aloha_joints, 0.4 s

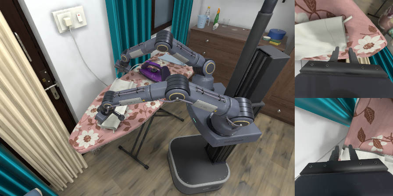R joints -15 59 -61 76 26 33 79, 615 -448 910, 29 -37 -88, -86 29 -41, 30. L joints -15 68 -7 47 -2 46 -25, 722 20 910, 34 -25 -91, 60 80 0, 30. Torso joints 524. Camera 552 637 1615, -10 -73 -67, -99 14 0
[-0.269, 1.192, -0.131, 0.818, -0.042, 0.809, -0.438, 0.27, -0.267, 1.029, -1.064, 1.321, 0.447, 0.569, 1.372, 0.27, 0.524]

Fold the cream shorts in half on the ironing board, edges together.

[-0.283, 0.947, -0.133, 1.050, -0.053, 0.822, -0.450, 0.27, -0.430, 0.870, -1.180, 1.431, 0.370, 0.657, 1.369, 0.27, 0.524]
